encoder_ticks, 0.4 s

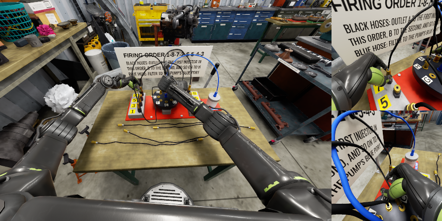R joints 63 -5 -59 53 -3 -90 136, 695 -45 113, 63 13 -76, 21 -98 0, 15, tips 15 26 124, 15 68 126, 6 44 74, -9 40 66, -21 39 59. L joints 55 36 -45 62 84 -43 6, 679 208 106, 11 -58 -81, -98 8 -19, 2, tips 15 -35 124, 16 -59 125, 7 -45 63, -10 -43 56, -22 -42 51. Torso joints 455. Base. Head 3 49. Camera 102 6 570, 65 4 -76, 6 -100 0
2770,1995,1378,2647,2009,1024,3594,15,15,26,124,15,68,126,6,44,74,-9,40,66,-21,39,59,2677,2455,1534,2757,3005,1558,2117,2,15,-35,124,16,-59,125,7,-45,63,-10,-43,56,-22,-42,51,455,0,0,2048,2084,2609

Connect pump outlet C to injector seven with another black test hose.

2774,1993,1362,2628,2022,1040,3605,14,15,28,124,15,66,126,6,44,73,-10,40,66,-21,39,59,2675,2454,1535,2754,3005,1560,2111,0,12,-45,121,18,-45,120,7,-45,63,-10,-44,55,-22,-42,51,455,0,0,2048,2083,2609
